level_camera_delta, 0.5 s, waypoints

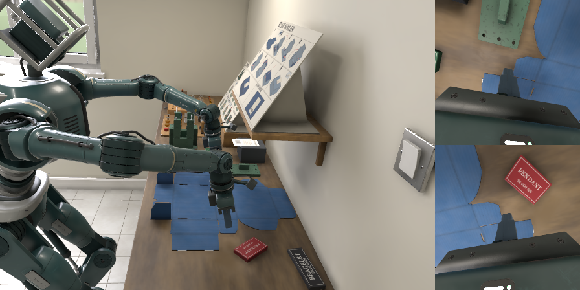R 73 631 873, 20 98 2, 8 0 -100, 0. L 41 628 1277, 20 98 2, 9 0 -100, 0. Base. Camera 1487, 3 40 92, 100 -7 0

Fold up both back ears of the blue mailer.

R502542504 L503542493 B500500500
